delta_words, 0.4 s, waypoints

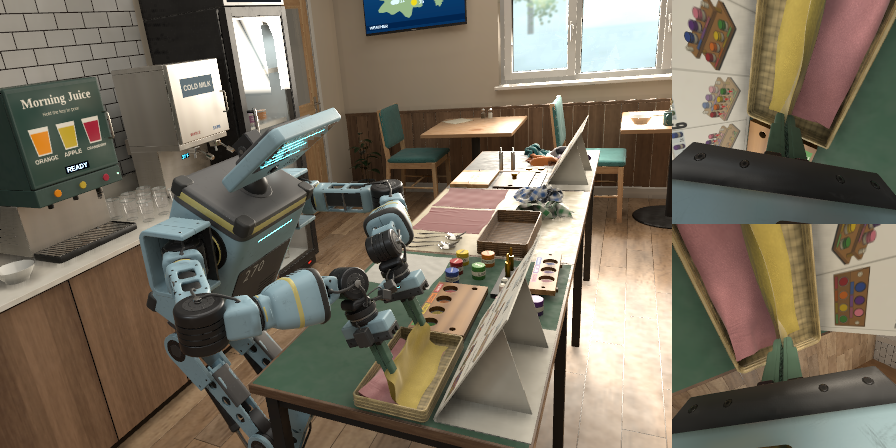R 35 683 980, 33 93 -17, 83 -37 -42, 2. L 127 682 1160, 33 93 -17, -82 37 44, 2. Base. Camera 769, -4 33 94, 99 12 0

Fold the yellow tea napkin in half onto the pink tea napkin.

R left 20 down 22 away 10 tipaway 1 tipleft 1 close 2 L left 18 down 23 away 10 tipaway 1 tipleft 1 close 2 B500500500
